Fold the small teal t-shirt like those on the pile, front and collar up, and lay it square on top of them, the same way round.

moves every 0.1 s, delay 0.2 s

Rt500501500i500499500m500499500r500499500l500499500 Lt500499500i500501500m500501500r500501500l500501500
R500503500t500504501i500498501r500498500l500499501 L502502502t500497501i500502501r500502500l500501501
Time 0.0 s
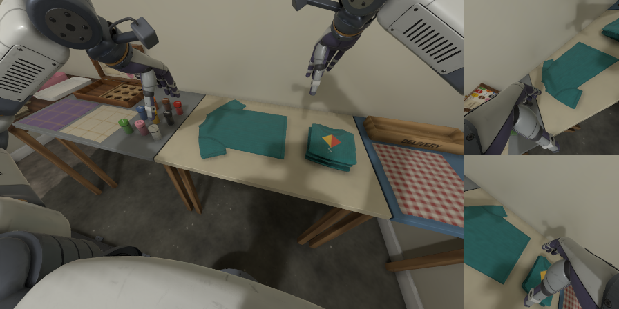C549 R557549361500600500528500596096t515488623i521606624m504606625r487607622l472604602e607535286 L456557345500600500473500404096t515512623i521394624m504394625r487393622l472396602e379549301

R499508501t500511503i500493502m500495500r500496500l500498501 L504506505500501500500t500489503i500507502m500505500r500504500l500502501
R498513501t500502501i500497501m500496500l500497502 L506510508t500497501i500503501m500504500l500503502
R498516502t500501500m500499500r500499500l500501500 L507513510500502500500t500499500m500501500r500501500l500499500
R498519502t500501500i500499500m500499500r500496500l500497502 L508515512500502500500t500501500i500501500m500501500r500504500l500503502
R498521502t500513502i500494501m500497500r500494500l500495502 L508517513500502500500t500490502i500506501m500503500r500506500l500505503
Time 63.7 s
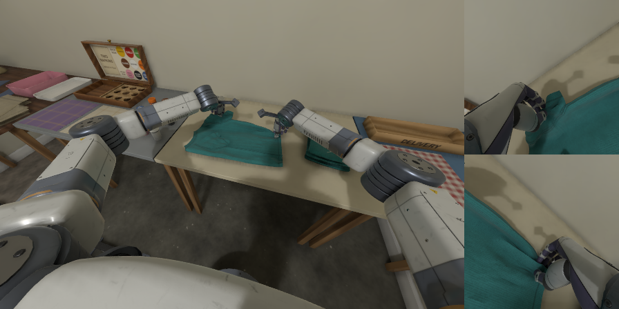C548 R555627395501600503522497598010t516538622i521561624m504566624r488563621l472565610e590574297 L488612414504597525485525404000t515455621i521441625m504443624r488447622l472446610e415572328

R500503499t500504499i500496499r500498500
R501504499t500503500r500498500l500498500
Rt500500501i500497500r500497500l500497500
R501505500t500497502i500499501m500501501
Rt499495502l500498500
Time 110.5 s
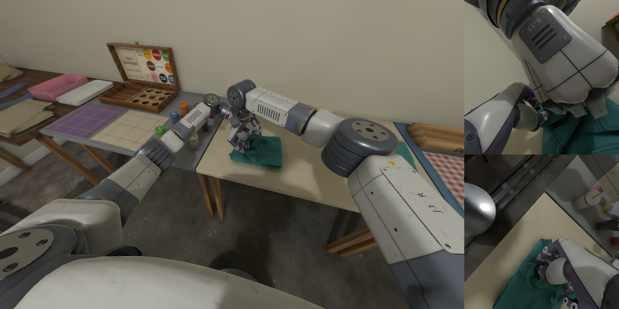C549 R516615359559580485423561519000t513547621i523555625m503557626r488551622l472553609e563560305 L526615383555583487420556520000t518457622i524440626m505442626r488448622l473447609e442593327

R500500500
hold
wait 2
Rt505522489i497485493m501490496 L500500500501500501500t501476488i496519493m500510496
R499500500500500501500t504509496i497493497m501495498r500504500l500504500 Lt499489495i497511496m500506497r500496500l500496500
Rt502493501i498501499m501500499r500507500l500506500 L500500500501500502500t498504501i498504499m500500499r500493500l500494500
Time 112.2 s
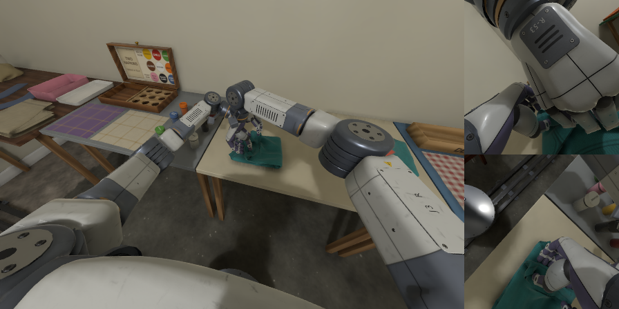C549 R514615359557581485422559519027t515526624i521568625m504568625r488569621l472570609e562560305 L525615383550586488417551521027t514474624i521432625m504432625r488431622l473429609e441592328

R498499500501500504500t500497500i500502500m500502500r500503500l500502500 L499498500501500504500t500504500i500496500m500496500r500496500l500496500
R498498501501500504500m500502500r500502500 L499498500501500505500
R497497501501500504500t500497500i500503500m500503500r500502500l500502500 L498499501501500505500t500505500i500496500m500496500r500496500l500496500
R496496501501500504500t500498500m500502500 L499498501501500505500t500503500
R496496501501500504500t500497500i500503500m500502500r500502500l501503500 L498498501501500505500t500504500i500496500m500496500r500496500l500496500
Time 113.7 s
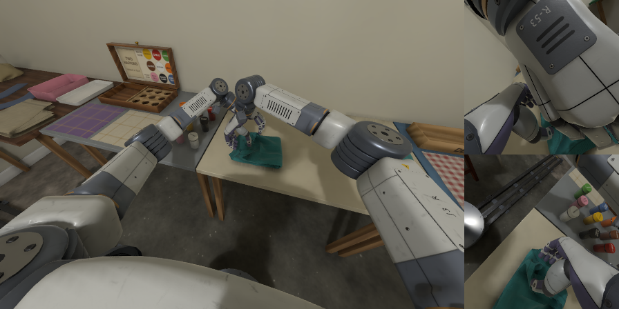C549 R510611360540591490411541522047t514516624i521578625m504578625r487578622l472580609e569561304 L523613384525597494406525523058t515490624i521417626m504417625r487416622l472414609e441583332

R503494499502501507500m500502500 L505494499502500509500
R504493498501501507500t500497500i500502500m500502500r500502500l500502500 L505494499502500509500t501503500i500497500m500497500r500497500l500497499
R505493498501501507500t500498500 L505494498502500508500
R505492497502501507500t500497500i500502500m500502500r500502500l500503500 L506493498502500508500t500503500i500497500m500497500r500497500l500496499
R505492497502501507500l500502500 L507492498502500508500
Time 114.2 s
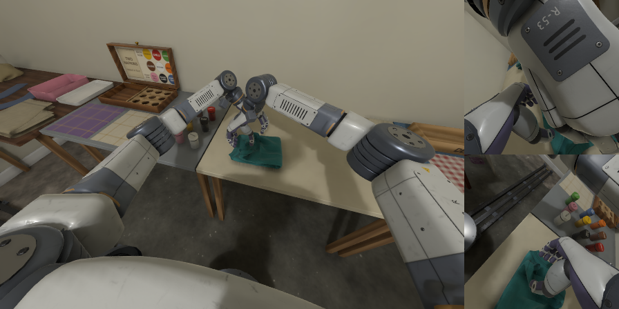C549 R511608359528596492408529525053t515513624i521581625m504581625r487582622l472584609e578561303 L524610384509600497403510524066t515494624i521413626m504413625r487412622l473411609e444577334

R506492497502501507500t500498500i500503500m500503500r500503500l500502500 L508492498502500509500t500504500i500497500m500497500r500497500l500497499
R506492497502500507500r500502500 L507493498502500509500t500503500l500499500
R506493497501500507500t500499500 L507493499502500508500i500498500m500498500
R504495498 L504495499502500505500
hold
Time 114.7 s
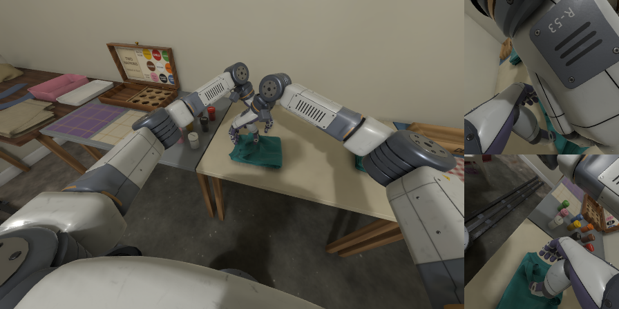C549 R514604358516599496405516527059t515510624i521584625m504584625r487585622l472587609e586563300 L527607383494600501403494524074t515498625i521409626m504409625r487408622l472406608e450571335

Lr500499500
L499500501l500499500
hold
R502500500501500501500 L501500500
R504501500501500502500 L502501500500500501500
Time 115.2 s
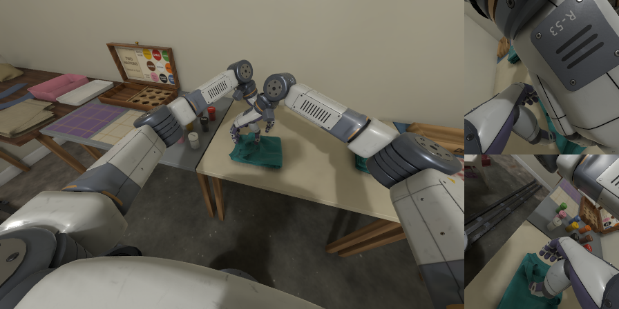C549 R514603358513599496405514527060t515510624i521584625m504584625r487585621l472587609e589564299 L528606383492600502403491524075t515498625i521408626m504408625r487408622l473407608e452569335

R506503500501500503500 L502502500500500502500
R506504501501500504500 L502502500500500502500
R507504501501500505500 L502502500500500502500
R507504501501500505500 L502502499501500502500
R508505500501499505500 L503503499501500503500
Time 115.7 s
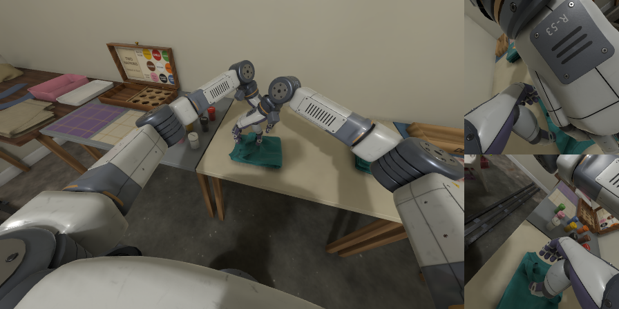C549 R516604358509600498404509527060t515510624i521584625m504584625r487585621l472587609e591566298 L529607383489599502403489524075t515498625i521408626m504408625r487408622l473407608e453569335

R508505501502499506500 L503503499501500503500
R508505501502500506500 L502504500500500503500
R508506501501500506500 L502504500501500503500
R507505501502500507500 L502504500501500503500
R507506501502499507500 L502504500501500503500
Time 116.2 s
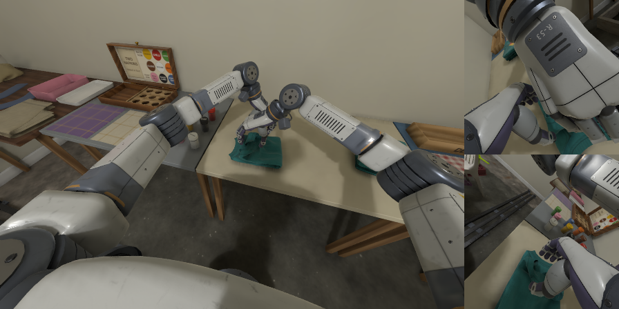C549 R520606358499600500404499526060t515510624i521584625m504584625r487585621l472587609e596571294 L529608382485599504404484524075t515498625i521408626m504408625r487408622l473407608e456568335

R507507501502499507500 L501505500501500503500
R506507501502499508500 L501506500501500503500
R505507501502499508500 L501506500501500504500
R504508500502499508500 L501506500500500504500
R503509500502500508500e506512492 L501505500501500504500
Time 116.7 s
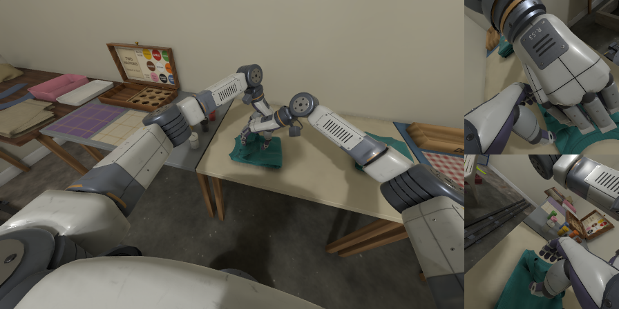C549 R523610359486599504404485525060t515510624i521584625m504584625r487585621l472587609e601577290 L530611383479598505405479523075t515498625i521408626m504408625r487408622l473407608e458568335

R503509500502500509500 L501506500501500504500
R502509501502500508500 L500507500501500504500
R500510501502500506500 L499509500501500503500
R498511501501500505500 L497510501501500503500
R496511501501500505500 L494510502501500503500
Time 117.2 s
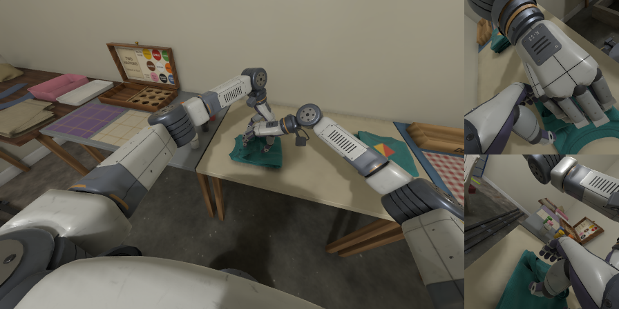C549 R523614359472596507407471523060t515510624i521584625m504584625r487585621l472587609e603584285 L530614383472596507407471523075t515498625i521408626m504408625r487408622l473407608e462568334

R494510501501500505500 L493509502501500503500
R493508501501500504500 L492507502501500503500
R492505502501500503500 L492505502500500503500
R491502503 L490502503
R490501503 L489501503
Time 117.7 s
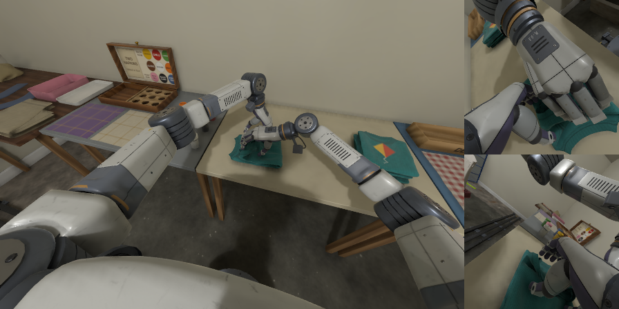C549 R521618360464593509410463523060t515510624i521584625m504584625r487585621l472587609e602590284 L527618383467594508409466522075t515498625i521408626m504408625r487408622l473407608e461569334

R488500503 L487501503
R487500503 L486501503
R486500504 L486500504
R486501504 L486500504e488498501
R486501504 L486500503e487498501
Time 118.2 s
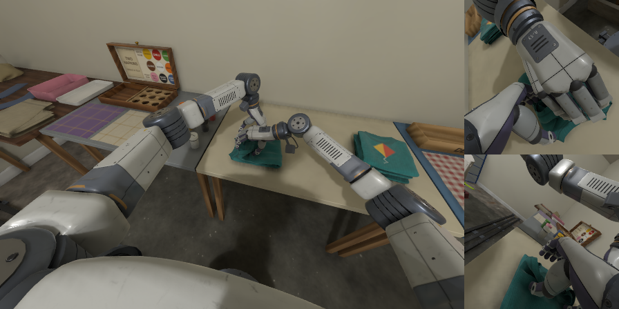C549 R515619362464593509410463523060t515510624i521584625m504584625r487585621l472587609e598591286 L521618385466594508409465522075t515498625i521408626m504408625r487408622l473407608e458570335

R487501503 L486500503
R487501503 L487501503
R488501503 L488501503
R488501503 L488501503
R488501502 L489501503
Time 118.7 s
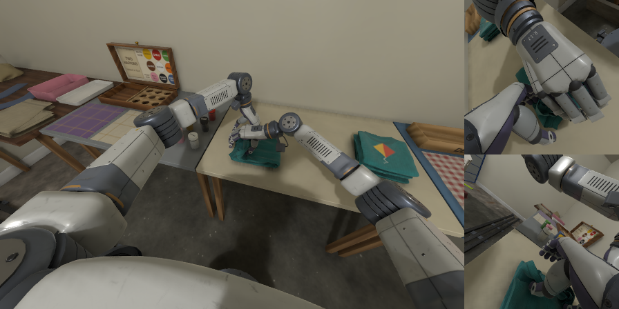C549 R508619363464593509410463523060t515510624i521584625m504584625r487585621l472587609e593591289 L514619387466594508409465522075t515498625i521408626m504408625r487408622l473407608e452569335

R488501502e493497504 L488502503
R488501502e493497505 L489502503
R489501502e493498504 L489501502
R489502502 L489501502
R489500503 L489501503
